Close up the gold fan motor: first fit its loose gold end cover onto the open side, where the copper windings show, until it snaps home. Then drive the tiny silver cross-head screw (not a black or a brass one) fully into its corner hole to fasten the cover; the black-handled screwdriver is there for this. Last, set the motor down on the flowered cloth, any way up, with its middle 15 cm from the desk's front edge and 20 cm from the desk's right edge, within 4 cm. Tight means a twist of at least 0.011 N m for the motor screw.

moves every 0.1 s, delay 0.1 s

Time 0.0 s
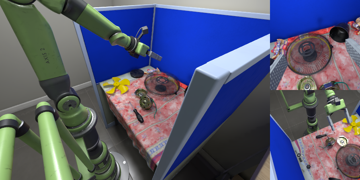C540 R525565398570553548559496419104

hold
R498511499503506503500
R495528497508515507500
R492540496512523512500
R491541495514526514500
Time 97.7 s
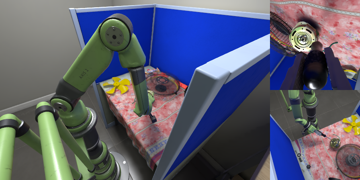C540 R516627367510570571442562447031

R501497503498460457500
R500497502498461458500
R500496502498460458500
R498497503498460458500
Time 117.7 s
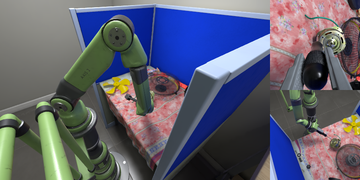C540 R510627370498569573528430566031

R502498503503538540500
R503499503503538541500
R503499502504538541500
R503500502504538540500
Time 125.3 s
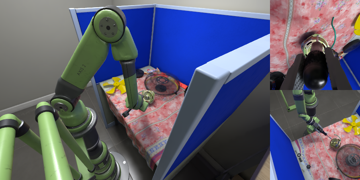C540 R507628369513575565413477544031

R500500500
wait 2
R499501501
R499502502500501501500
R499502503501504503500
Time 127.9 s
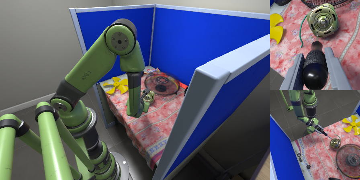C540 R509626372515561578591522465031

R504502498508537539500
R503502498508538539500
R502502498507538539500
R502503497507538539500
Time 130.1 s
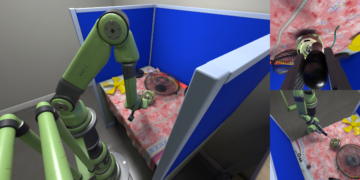C540 R508629369516574565402506518031

hold
hold
hold
R503500500499499498500
R505499501499497496500
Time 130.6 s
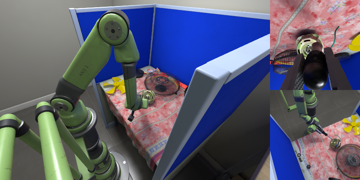C540 R508629369516574565402506518031

R508498500498494494500
R510499499499492494500
R511499498499490494500
R512500498500490494500
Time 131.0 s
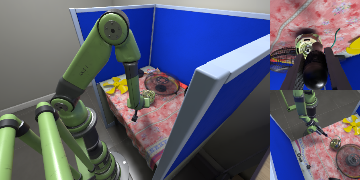C540 R511629369514574566401512507031

R512499498499490493500
R512499498500490493500
R512499499500490493500
R511500499500491494500
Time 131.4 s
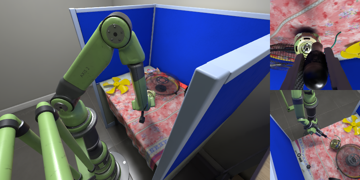C540 R515629368509574567402519492031

R508500499500495496500
hold
hold
hold
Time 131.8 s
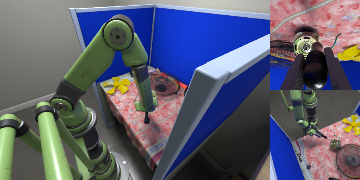C540 R517629368507574567404523485031

hold
R499497499
R498496497500499497500
R496495498499489485500
R495496501498479471500
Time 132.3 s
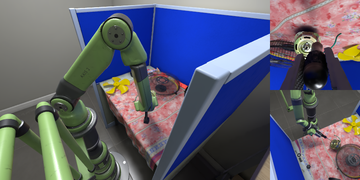C540 R517628368508574567404524485031

R496496503497469462500
R499497502497464460500
R502498502496461459500
R502498502496461458500
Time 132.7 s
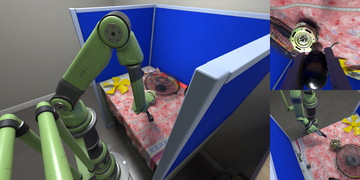C540 R516627368515570569435560454031

R501497503496461458500
R500497503496460458500
R499497503495460458500
R499497502495461458500
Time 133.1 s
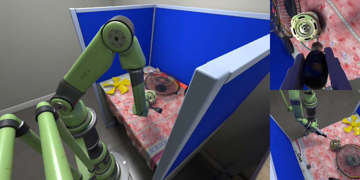C540 R516626369515565574505575434031

R498497502496461458500
R498497502496461458500
R497498502496461458500
R496499502495461458500
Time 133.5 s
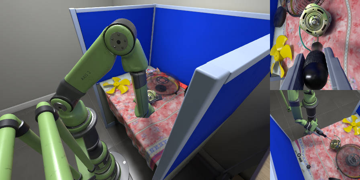C540 R516625370511562578573548452031

R496500501495461459500
R496500500495461459500
R496500500496461459500
R496500500496461458500
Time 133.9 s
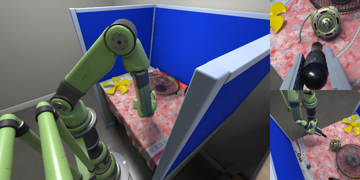C540 R514625371504562578600495499031

R496501499496461458500
R496502498495461459500
R497503498495461459500
R498503498495460458500
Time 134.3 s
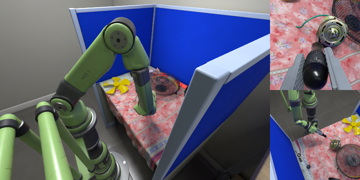C540 R513625370499566575570446547031

R499502497496461458500
R500502497496461459500
R500503497496461459500
R501503498495461459500
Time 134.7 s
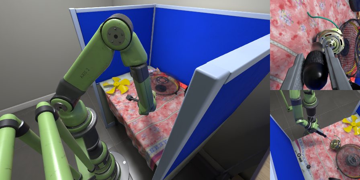C540 R512626369499571571500429571031

R502503498495461458500
R503502498496461458500
R503502499496461459500
R503502500496462460500
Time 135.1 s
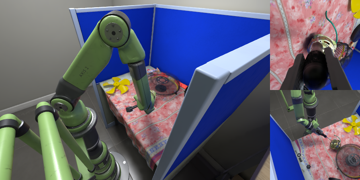C540 R513627368503574567430454555031

R502502500497474472500
R501501500
hold
R500500500500500500500
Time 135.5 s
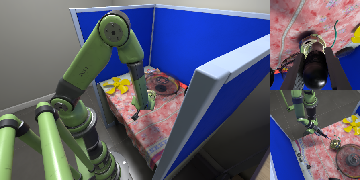C540 R514628368508574566404488525031

hold
hold
R500500499499499500500
hold
R501500500
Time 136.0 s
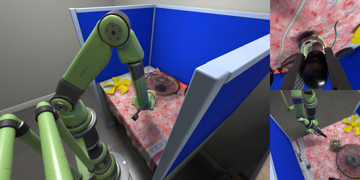C540 R514628368508575566404488525031

R501501501499501501500
R500501501500504504500
R499501501501507508500
R498500501502513515500
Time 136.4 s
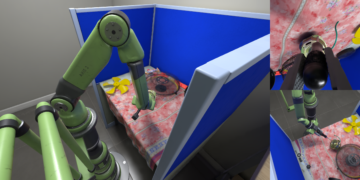C540 R514629368507576565405485528031

R498500501502520521500
R498499502503529531500
R498499502504535537500
R498498502504539542500
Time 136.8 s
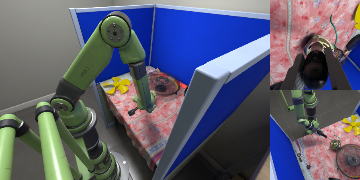C540 R513629369502575566427456552031

R498498503504540542500
R499497503504540543500
R500497503504540543500
R501497502504540543500
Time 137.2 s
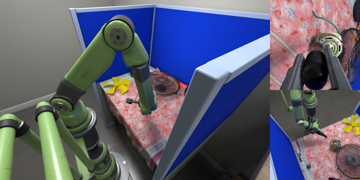C540 R513627370497571571496429570031

R501498503504540543500
R502498502504540543500
R502498502504540543500
R503498501504540543500
